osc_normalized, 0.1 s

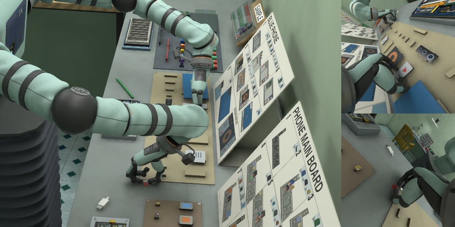R 472 -269 -3, 0 0 -100, -100 -3 0, 6, tips 15 26 90, 15 52 91, 5 37 62. L 593 99 7, 0 1 -100, -3 100 1, 11, tips 14 -22 90, 15 -56 92, 5 -37 56. Base. Camera 530 -1356 853, -1 86 -52, 100 4 5

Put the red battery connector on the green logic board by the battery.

[0.000, 0.000, 0.000, 0.000, 0.000, 0.000, 1.00, 0.000, 0.000, 0.000, 0.000, 0.000, 0.000, 0.000, 0.000, 0.000, 0.000, 0.000, 0.000, 0.000, 0.000, 0.000, 1.00, 0.000, 0.000, 0.000, 0.000, 0.000, 0.000, 0.000, 0.000, 0.000, 0.000, 0.000, 0.000]
